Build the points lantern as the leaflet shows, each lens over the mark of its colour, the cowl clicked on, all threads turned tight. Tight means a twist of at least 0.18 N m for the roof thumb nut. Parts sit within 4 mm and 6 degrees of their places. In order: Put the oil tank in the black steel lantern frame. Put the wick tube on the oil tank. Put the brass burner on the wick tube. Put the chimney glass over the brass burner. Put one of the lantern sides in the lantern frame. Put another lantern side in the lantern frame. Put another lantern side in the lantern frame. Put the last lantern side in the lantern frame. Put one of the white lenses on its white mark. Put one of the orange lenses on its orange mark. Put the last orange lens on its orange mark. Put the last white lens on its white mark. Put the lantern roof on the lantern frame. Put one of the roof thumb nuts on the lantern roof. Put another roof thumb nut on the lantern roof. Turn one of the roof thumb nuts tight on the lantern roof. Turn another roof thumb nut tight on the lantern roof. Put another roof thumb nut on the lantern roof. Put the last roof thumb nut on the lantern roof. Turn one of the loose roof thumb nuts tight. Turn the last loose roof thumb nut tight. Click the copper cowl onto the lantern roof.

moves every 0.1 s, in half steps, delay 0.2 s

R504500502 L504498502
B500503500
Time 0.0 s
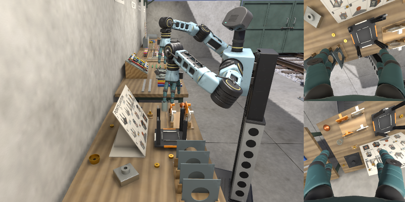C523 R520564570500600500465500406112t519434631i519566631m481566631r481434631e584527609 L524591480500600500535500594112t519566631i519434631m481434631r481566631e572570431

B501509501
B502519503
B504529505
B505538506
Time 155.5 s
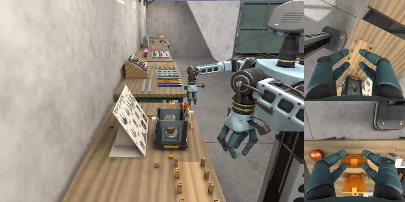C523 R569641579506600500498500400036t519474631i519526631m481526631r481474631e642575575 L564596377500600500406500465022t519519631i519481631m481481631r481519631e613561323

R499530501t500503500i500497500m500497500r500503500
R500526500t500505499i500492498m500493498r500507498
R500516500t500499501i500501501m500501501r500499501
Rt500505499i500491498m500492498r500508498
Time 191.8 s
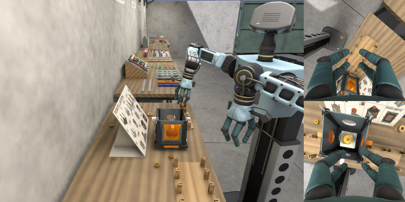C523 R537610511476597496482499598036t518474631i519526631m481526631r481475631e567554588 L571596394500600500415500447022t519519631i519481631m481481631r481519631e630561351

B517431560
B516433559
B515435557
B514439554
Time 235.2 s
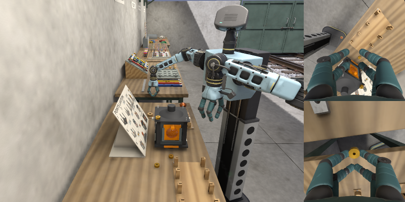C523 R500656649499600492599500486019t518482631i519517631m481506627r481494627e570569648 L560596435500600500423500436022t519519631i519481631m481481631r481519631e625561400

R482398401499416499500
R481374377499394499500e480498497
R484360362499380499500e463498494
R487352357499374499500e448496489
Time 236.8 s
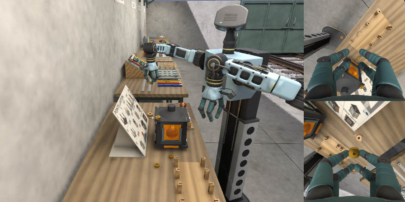C523 R499601568505600507427499568019t518483631i519517631m481506627r481494627e535559632 L560596435500600500423500436022t519519631i519481631m481481631r481519631e625561400

R551500374497370497500e440482411
R553500377497370497500
R558500378499372499500
R563500381499372499500
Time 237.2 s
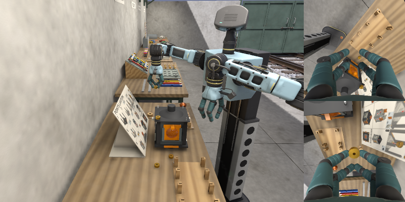C523 R506601547500600509400500501019t518483631i519517631m481506627r481494627e524556618 L560596435500600500423500436022t519519631i519481631m481481631r481519631e625561400

R569500381499370499500
R573500383497370497500e470492393
R574498387497374497500e477494395
R573500397499382499500e484496402
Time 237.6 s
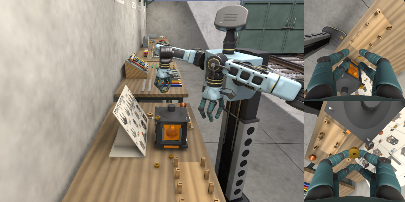C523 R516601527494600508425501433019t518483631i519517631m481506627r481494627e516554602 L560596435500600500423500436022t519519631i519481631m481481631r481519631e625561400

R567500414499398499500e492496411
R552500436497422500500
R536500460499448499500
R520500481
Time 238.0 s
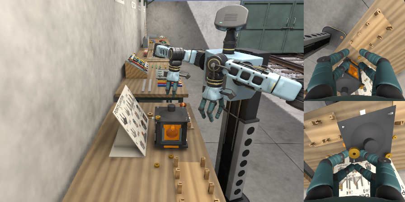C523 R527601511491600503481501402019t518483631i519517631m481506627r481494627e513553585 L560596434500600500423500436022t519519631i519481631m481481631r481519631e625561400

hold
hold
R501498501497500500500
hold
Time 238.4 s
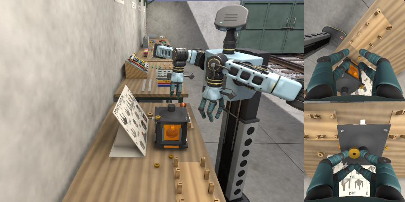C523 R530601507492600501498501400019t518483631i519517631m481506627r481494627e513552579 L560596435500600500423500436022t519519631i519481631m481481631r481519631e625561400

hold
R501500504500500500500
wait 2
R501500507
R501500507
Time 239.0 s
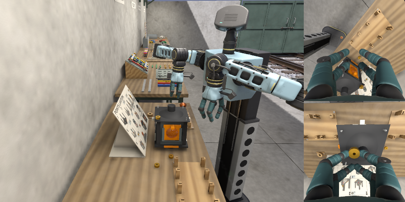C523 R530601506492600500498500400019t518483631i519517631m481506627r481494627e512553579 L560596434500600500423500436022t519519631i519481631m481481631r481519631e625561400

R501500507
hold
hold
hold
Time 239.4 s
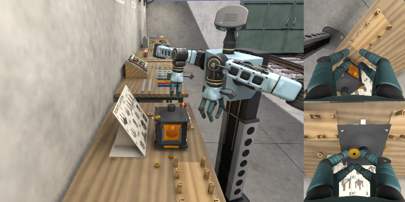C523 R530601507492600500497500400019t518483631i519517631m481506627r481494627e512553580 L560596435500600500423500436022t519519631i519481631m481481631r481519631e625561400

B499501497
B497506486
B493513469
B490520452
B488525440
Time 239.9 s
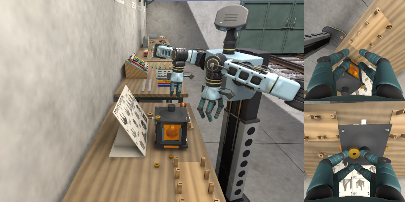C523 R530601509492600500495500400019t518483631i519517631m481506627r481494627e514553581 L558596435500600500422500438022t519519631i519481631m481481631r481519631e624561399

B487529433
B486529432
B487526438
B490521450
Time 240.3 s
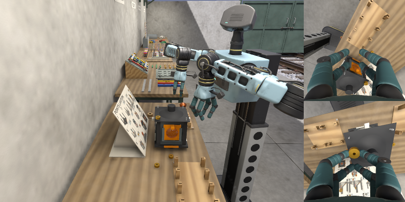C523 R536601514492600502478500403019t518483631i519517631m481506627r481494627e531553588 L551596437500600500412500453022t519519631i519481631m481481631r481519631e610561391

B493514466
B496507483
hold
hold
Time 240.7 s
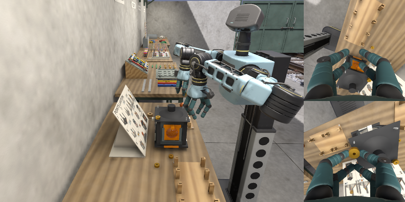C523 R541601518492600503465500406019t518483631i519517631m481506627r481494627e547553593 L546596440500600500407500465022t519519631i519481631m481481631r481519631e596561386

hold
hold
hold
R500512497
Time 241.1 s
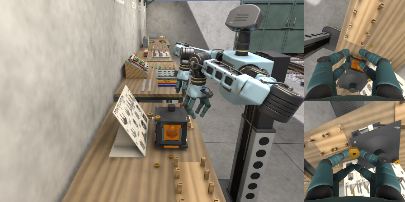C523 R541601519492600503465500406019t518483631i519517631m481506627r481494627e548553593 L545596440500600500406500465022t519519631i519481631m481481631r481519631e595561386

R497528497
R496554498
R499570501
R501570501
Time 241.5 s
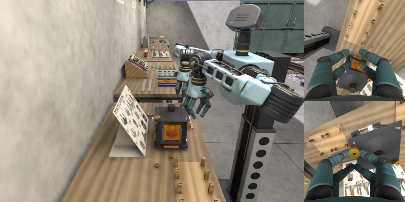C523 R540604518492600503465500406019t518483631i519517631m481506627r481494627e548554593 L546596440500600500406500465022t519519631i519481631m481481631r481519631e596561386

R504554502
R504532502
hold
hold
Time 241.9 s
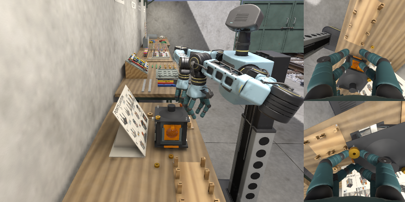C523 R540614518492600503465500406019t518483631i519517631m481506627r481494627e547559592 L546596440500600500406500465022t519519631i519481631m481481631r481519631e595561386

R501500501
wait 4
R501498501
hold
hold
hold
R500504506
R500508506
R500512506
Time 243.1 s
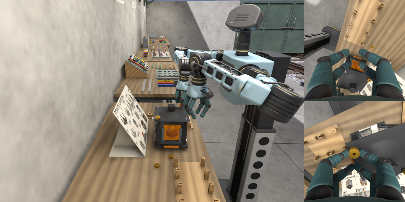C523 R540616518492600503465500406019t518483631i519517631m481506627r481494627e547560592 L546596440500600500406500465022t519519631i519481631m481481631r481519631e595561386

R501512504499500499500
R503512503
R503512503
R503514503
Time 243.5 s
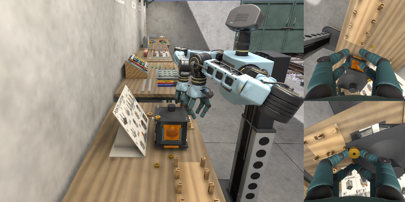C523 R540617518492600503465500406019t518483631i519517631m481506627r481494627e547560593 L546596440500600500406500465022t519519631i519481631m481481631r481519631e595561386

R501498501
R501494501
hold
hold
